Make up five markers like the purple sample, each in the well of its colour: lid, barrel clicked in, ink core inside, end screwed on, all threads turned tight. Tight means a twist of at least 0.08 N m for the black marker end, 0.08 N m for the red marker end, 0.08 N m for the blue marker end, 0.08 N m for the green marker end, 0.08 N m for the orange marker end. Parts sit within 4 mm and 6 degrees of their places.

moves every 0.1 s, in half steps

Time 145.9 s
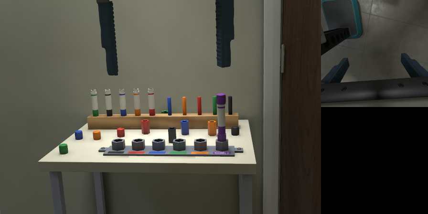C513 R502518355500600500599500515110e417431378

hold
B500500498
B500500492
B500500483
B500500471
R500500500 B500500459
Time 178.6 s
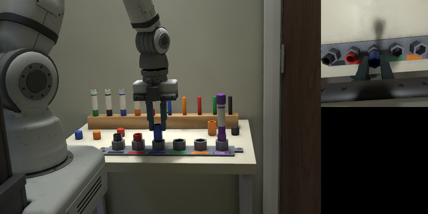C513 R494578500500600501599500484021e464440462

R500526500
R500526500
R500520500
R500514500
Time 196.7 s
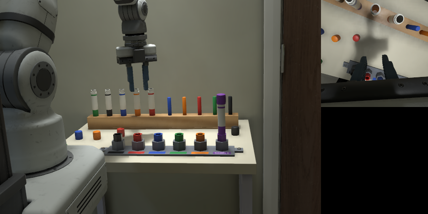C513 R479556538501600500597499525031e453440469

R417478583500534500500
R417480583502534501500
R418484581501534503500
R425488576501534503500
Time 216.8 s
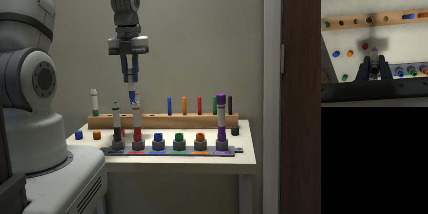C513 R476550538500600500599500484018e450439467

R547500400
R545504399
R547508400
R545510403
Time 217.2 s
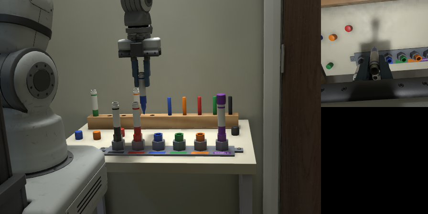C513 R484551520500600500599500485018e451434455

R542514411
R534518425
R526520441
R517520464
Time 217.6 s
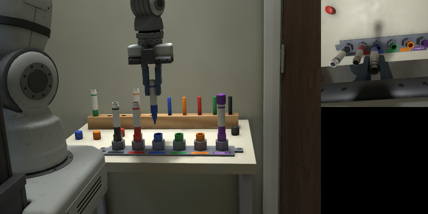C513 R493555502500600500599500485018e452433448

R510516480
R504510493
hold
hold
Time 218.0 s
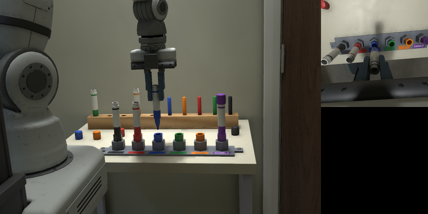C513 R494557499501600500599499485018e453433449

hold
R500512500
R500526500
R500536500
R500536500
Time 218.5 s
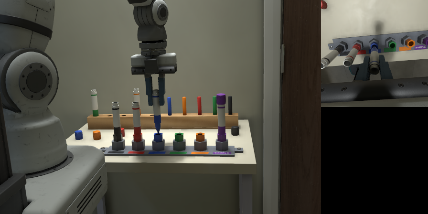C513 R494561499501600500599499485018e455434451

R498532499
R498528499
R500528500500500500500
R500528500
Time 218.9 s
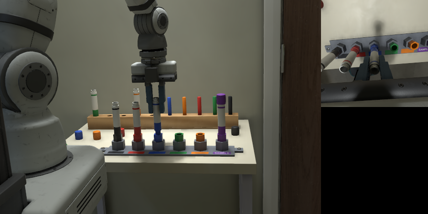C513 R494566499501600500599499485018e458435454

R500528500
R500522500
hold
R500516500
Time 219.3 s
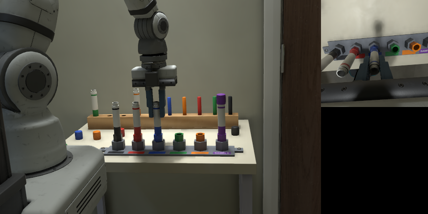C513 R494568500501600500599499485018e459436456

hold
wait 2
R498508499
R498502499500500500510
hold
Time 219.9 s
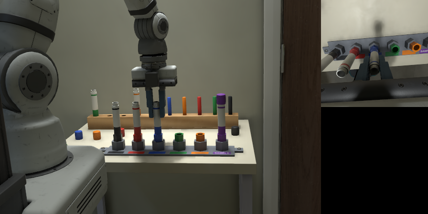C513 R494568500501600500599499485018e459436456

hold
hold
R502496501
R500480500
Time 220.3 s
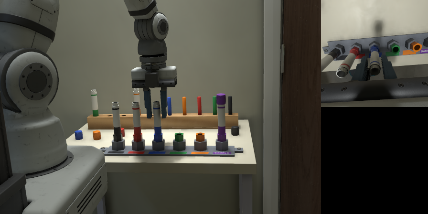C513 R494569500501600500599499485028e459436456

R500460500
R500438500
R498426503
R487430518
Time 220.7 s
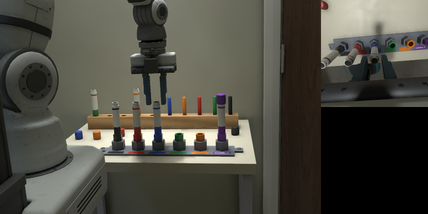C513 R494558500501600501599499485028e453433449

R470444538499500502504
R450460563
R436472583
R427482589
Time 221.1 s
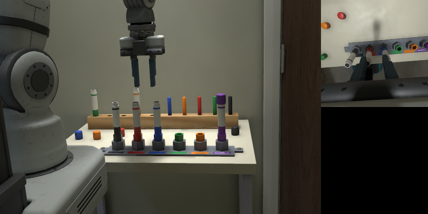C513 R485548511500600500599500485032e448432449

R426490591
R425496592
R427498593
R427500593
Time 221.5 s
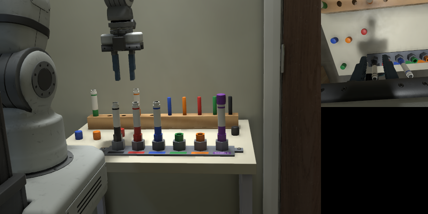C513 R472547527500600500599500485032e446435458

R427504593
R425508592
R425510592
R429512590
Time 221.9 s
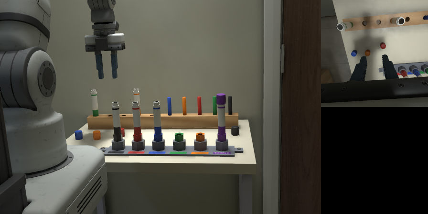C513 R455548547500600500599500485032e442440471

R432514585
R442518572
R454520556
R471518536
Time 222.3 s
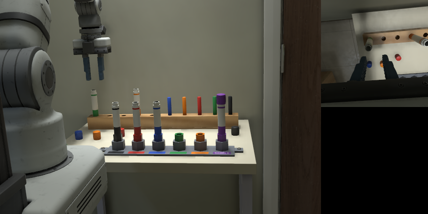C513 R444550561500600500599500485032e438447483

R485516521
R495510509
R499504502
hold
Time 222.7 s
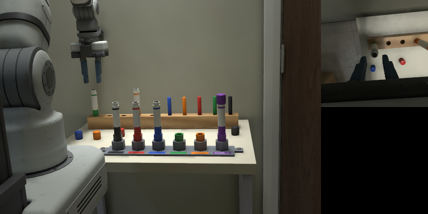C513 R441553565500600500599500485032e437449485

hold
hold
R500514500
R500532500
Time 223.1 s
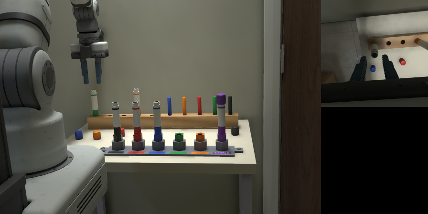C513 R441555565500600500599500485032e437449486

R500554500
R500564500
R501560498
R501544498
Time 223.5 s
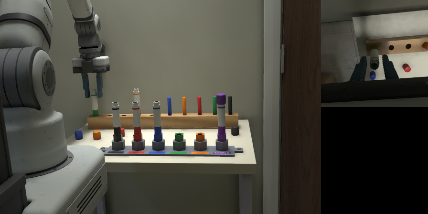C513 R441567565500600500599500485032e438453491

R500524500
R500512500
hold
hold
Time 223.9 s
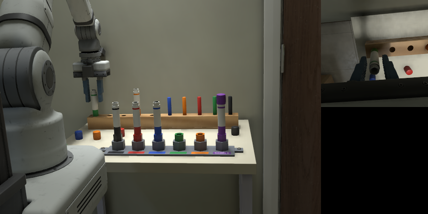C513 R441569565500600500599500485032e438454492

R500500500500500500478
hold
hold
hold
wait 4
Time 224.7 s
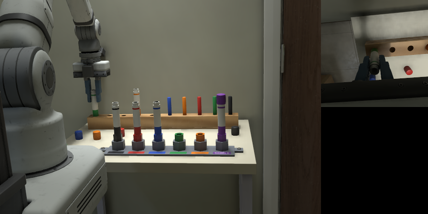C513 R441569565500600500599500485019e438454492

hold
hold
R501496498
R501482498
R500464500
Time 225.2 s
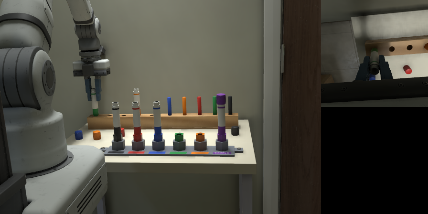C513 R441568565500600500599500485018e438454492

R500444500
R503436495
R521440478
R543450456
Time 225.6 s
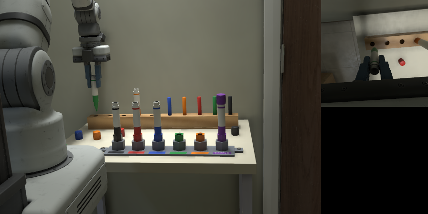C513 R444556562500600500599500485018e438449486

R563464435
R575474424
R578484419
R579488420
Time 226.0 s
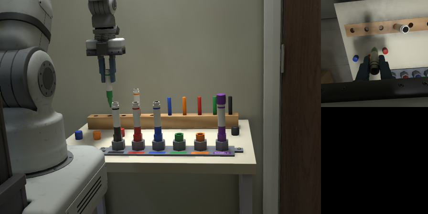C513 R458551547499600501599501485018e443441474

R581494418
R581496418
R581498418
R579498417
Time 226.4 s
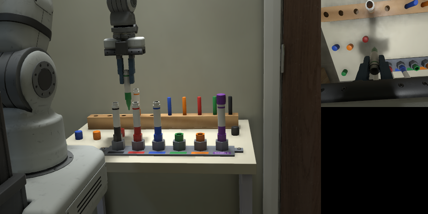C513 R473550533500600501599501485018e448437463

R581502418
R581504418
R581506418
R581508418
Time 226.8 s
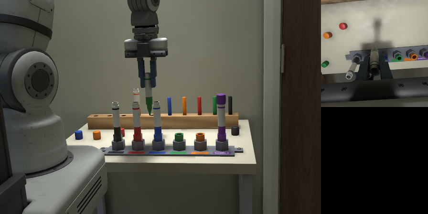C513 R491551515500600501599501485018e452435455

R577512420
R574514425
R562516437
R550518449
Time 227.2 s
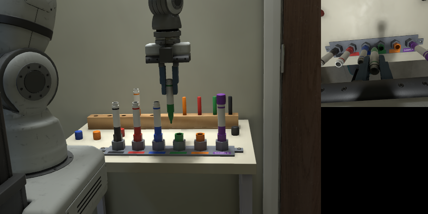C513 R504554501500600500599500485018e457434450

R531518468
R518514483
R508508495
hold
